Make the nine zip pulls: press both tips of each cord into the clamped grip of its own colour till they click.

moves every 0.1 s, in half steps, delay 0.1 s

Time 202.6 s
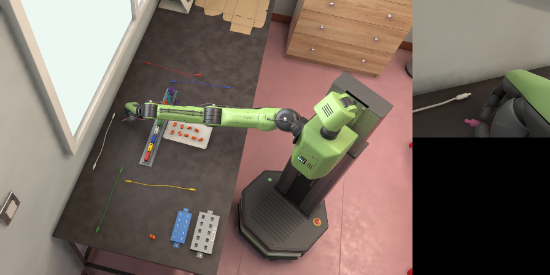C557 R434911535468594492451491587000t517538606i518557608m506545562r490543556e536873517

R527486507529482485500
R529486507528482483500
R529488505526482483500
R529488505527482485500
R529486505529482485500
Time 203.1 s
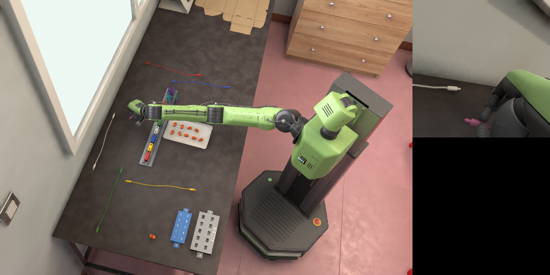C557 R442908537481597513435478573000t518538607i518557608m506545562r490543555e540878523

R529486505529482485500
R529488505529482485500
R529488505529482485500
R531486505528484483500
R530486503528484483500
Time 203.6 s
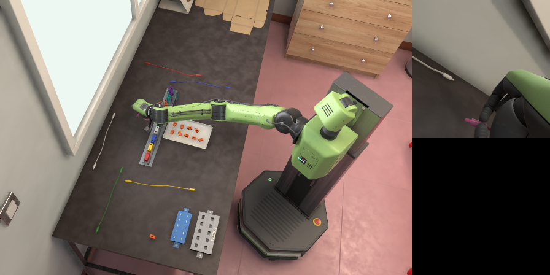C557 R450904540491592537421471553000t518538607i518557608m506545562r490543555e544880531

R530488503529484485500
R530488503529484485500i503486490
R528488503528484483500
R528488501528484483500
R528488501529484485500
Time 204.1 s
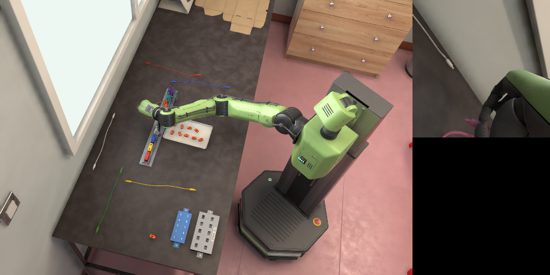C557 R458901542496580559410472532000t518538607i519557608m506545562r490543555e547880538

R528486501529484485500
R528488501528484483500
R528488501528486483500
R528488501529486485500
R528488499531486485500
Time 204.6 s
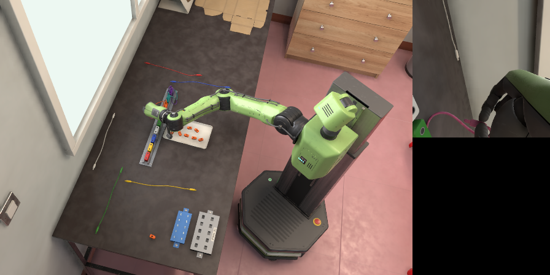C557 R466896543496562578403480511000t518538607i519557608m506545562r490543555e551877545

R526488499530486483500
R526488497528486483500
R524488498529486485500
R524492498527488487500
R518504498521490490500
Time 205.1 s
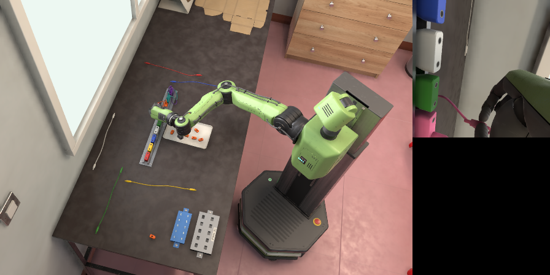C557 R473893543492539592400493494000t518538607i519557608m506545562r490543555e553871551

R512516499513490493500
R506528497508490495500
R502530498502490498500
R500520500
hold
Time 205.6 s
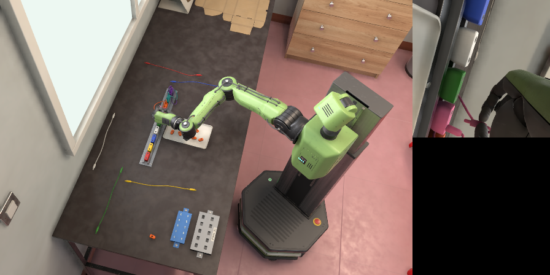C557 R475898543485531594401499484000t518538607i519557608m506545562r490543555e554867554

hold
hold
hold
hold
hold
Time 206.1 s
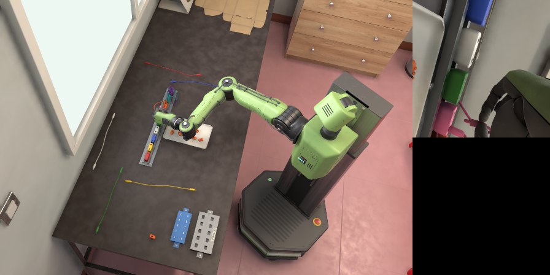C557 R475898543485531594401499484000t518538607i519557608m506545562r490543555e555867554

hold
R503502494496500500500t503519487i503482486
R503508490492502501500t504520486i504481485
R503514492494500501500t504521486i504480485
R502516498498496500500
R500514500
R500510500500496500500t501523483i503484492
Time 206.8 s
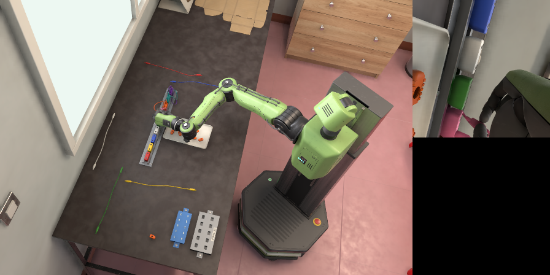C557 R475901541484535592401498484000t519537608i520553604m506545562r490543555e555869554

R502508500t501519486
R502506500t501518487i503486491
Rt502518488i503485490
R500502500t502518487
Ri503484489
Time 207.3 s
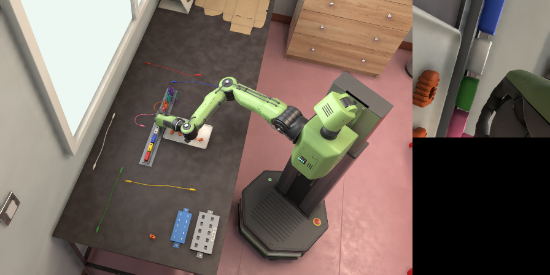C557 R475903541482535592402498482000t519542605i520551605m506545562r490543555e555868555

R502496496500498500500t502517488i503486490m500500501
R504488481500494500500t500508493i501494495m500499504r500499503
R507476469500494500500t499494499i499508501m500500507r500498508
R507464471498498502500t499485501i498516503m500499508r500499507
R504460481496504504500m500500506r500499506
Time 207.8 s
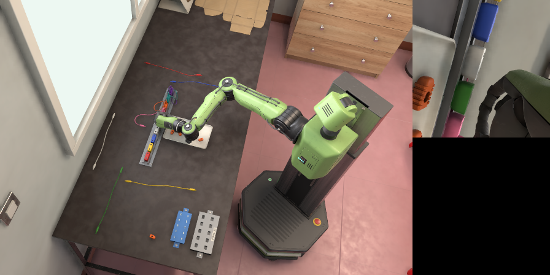C557 R476900538480535592402498479000t519541605i521552605m506545566r490542558e555868555

R501466494493510507500t499490502m500499505r500499504
R500474502491512509500i499502500m500499504
R501480506491512511500
R501484506493510509500t500501500
Ri500499500
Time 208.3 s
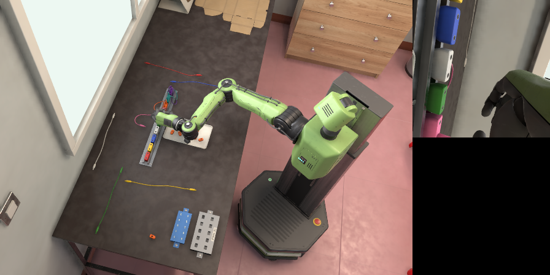C557 R476893536484539591401490487012t517528606i518566608m506543574r490540566e554868553

hold
R502500500500500500500
Rt500501500i500499500
B502500502
B511500513
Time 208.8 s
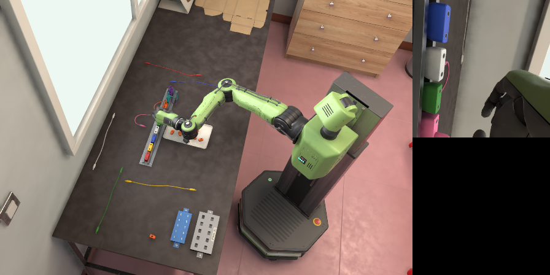C557 R477892536486541590401488490010t518529606i518565608m506543575r490540566e553868553

B522501528
R495502494 B527501537
B522501530
hold
hold
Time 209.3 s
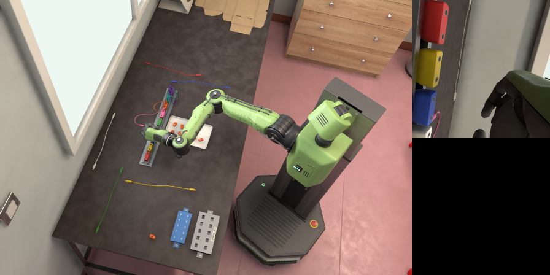C557 R464892511478540589403489481010t518529606i518565608m506543575r490540566e541868537

hold
R500500500
hold
hold
hold
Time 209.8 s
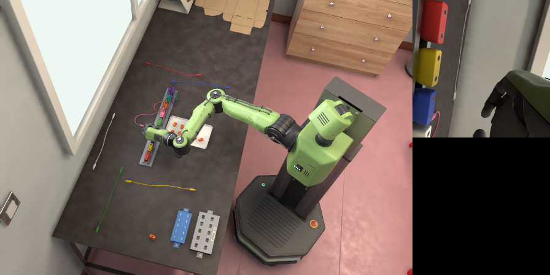C557 R465892513478540589403488481010t518529606i518565608m506543575r490540566e540868536

hold
hold
R498500504494506505500
R495500511489512507500
R493502515483516510500
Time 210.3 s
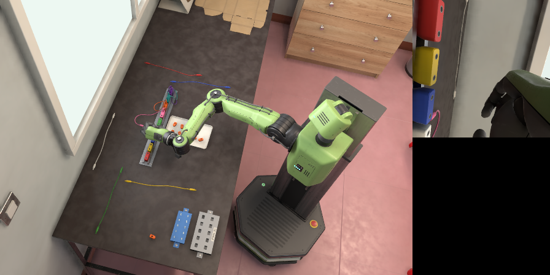C557 R465892514480543588402486484010t518529606i518565608m506543575r490540566e541868536

R494502517481520512500
R492502519477522514500
R492504519476524517500
R492506519478524516500
R492504519478524516500
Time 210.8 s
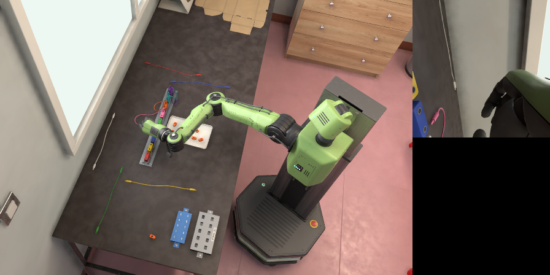C557 R463894519491558581404473508010t518529606i518565608m506543575r490540566e540871534

R492504519478524518500
R492504517478524518500
R492506517478526516500
R492506517478526516500
R491506515478524516500
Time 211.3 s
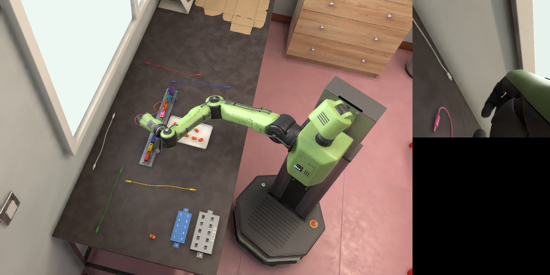C557 R461896523498573568415463537010t518529606i518565608m506543575r490540566e539874531

R491508515480526516500
R493508515480526518500
R493508513480526518500
R493510511480526516500
R495510511480526516500
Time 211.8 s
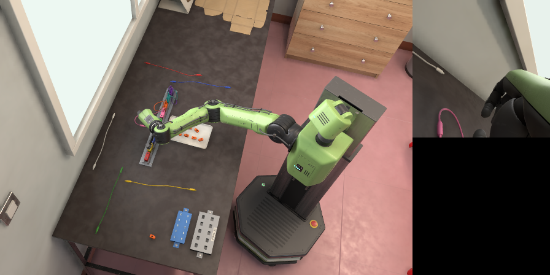C557 R459898526500585553433461563010t518529606i518565608m506543575r490540566e537876527

R495510511482528516500
R495512511482528516500
R495512509482528518500
R493510507482528518500
R493512507482528516500
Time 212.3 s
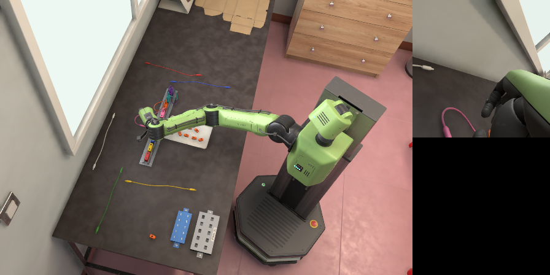C557 R457902528497593537459466585010t518529606i518565608m506543575r490540566e535878522

R495512507482528516500
R494512505484530516500
R494512505484530516500
R492512505484530516500
R492512503484530516500
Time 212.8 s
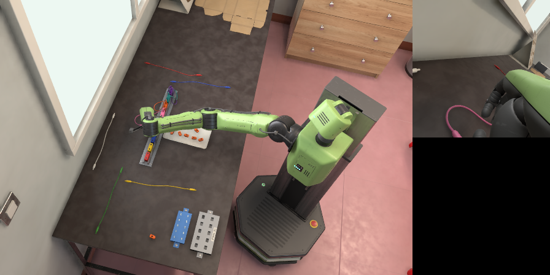C557 R455906529491597522489477597010t518529606i518565608m506543575r490540566e533878517

R492512503484530516500
R492512503484530516500
R492510503486528516500
R492510501486528516500
R494510501487524513500
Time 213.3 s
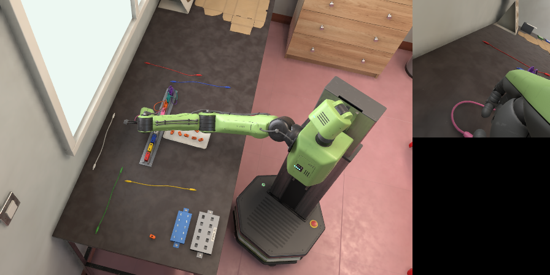C557 R452909529481598511519493598010t518529606i518565608m506543575r490540566e530876511

R494512501491520509500
R496522500494510505500
R500530500
R500520500
R500506500500500500500
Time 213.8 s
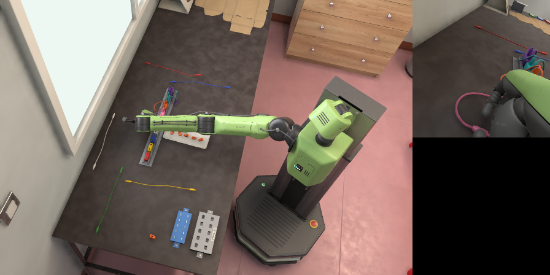C557 R451915529477597508530500595010t518529606i518565608m506543575r490540566e529875508

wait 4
R502500500
hold
hold
hold
R502504500500500498500
R504510500498500496500
R502514500
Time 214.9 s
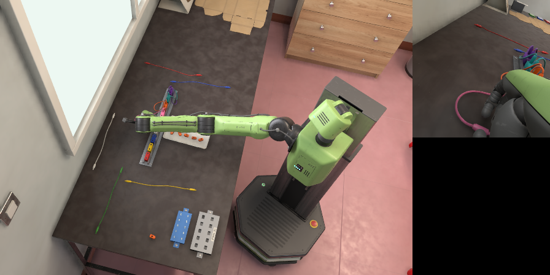C557 R452915529478597507530500595010t518529606i518565608m506543575r490540566e529875507

R500512500t500503500i500497500
R500510498t500503499i500496498m500500499
R500508498t500502500i500498500
R500506500t501504498i501496498r500500499
Rt501508496i502492496m500500497r500500497
